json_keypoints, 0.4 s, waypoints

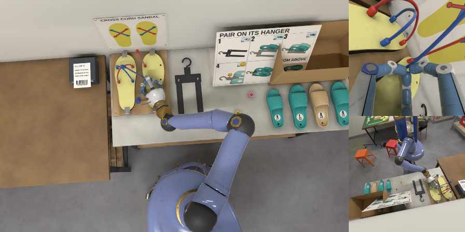R 663 -7 822, 96 8 -28, 21 -86 46, 4, tips 0 -9 132, 10 7 134, -7 4 132. Base. Camera 230 20 2160, 16 -6 -98, -37 -93 -1
{"arm": {"points": [548.2, -16.6, 855.9, 660.3, 3.4, 816.1, 665.4, -17.5, 827.3], "thumb": [0.0, -9.4, 131.7], "index": [10.4, 7.1, 133.9], "middle": [-7.4, 3.8, 131.9]}, "base": [0.0, 0.0, 0.000]}

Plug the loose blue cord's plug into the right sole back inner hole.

{"arm": {"points": [551.9, -16.1, 849.5, 662.7, 3.2, 806.0, 668.0, -16.9, 817.0], "thumb": [0.0, -10.3, 132.8], "index": [7.6, 4.1, 131.9], "middle": [-9.1, 5.2, 132.7]}, "base": [0.0, -0.1, -0.001]}
